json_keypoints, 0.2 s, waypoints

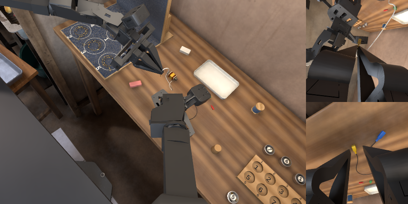R 456 -202 27, 21 -1 -98, 23 97 4, 24. L 478 -108 193, 17 -92 -36, 98 19 0, 2. Camera 204 -283 636, 39 25 -89, 68 -72 10
{"right": {"points": [430.6, -201.5, 144.2, 451.2, -223.6, 26.1, 461.2, -181.2, 27.9]}, "left": {"points": [457.0, 1.8, 236.8, 488.7, -105.9, 193.1, 467.1, -110.0, 193.1]}}

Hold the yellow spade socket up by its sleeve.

{"right": {"points": [437.7, -207.6, 135.9, 458.8, -229.4, 17.8, 468.8, -187.0, 19.8]}, "left": {"points": [457.0, 1.9, 236.7, 487.7, -106.1, 193.1, 468.0, -109.8, 193.1]}}
